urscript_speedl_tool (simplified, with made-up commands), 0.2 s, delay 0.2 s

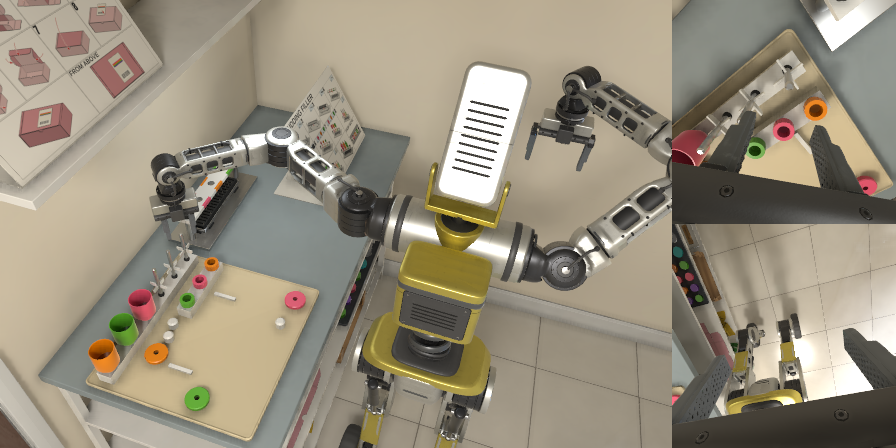R 544 835 1091, 0 100 0, 94 0 -34, 110. L -388 1065 1057, 0 100 1, 93 0 36, 54. Base. Camera 1250, 1 70 72, 100 -2 0

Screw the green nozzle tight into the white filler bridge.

right: speedl(in_tool([0.000, 0.000, 0.000, 0.00, 0.00, 0.00]), a=5)
right: rq_move(0)
left: speedl(in_tool([-0.120, -0.083, 0.042, 0.04, 0.01, -1.80]), a=5)
left: rq_move(130)
set_base([0.000, 0.000, 0.00])
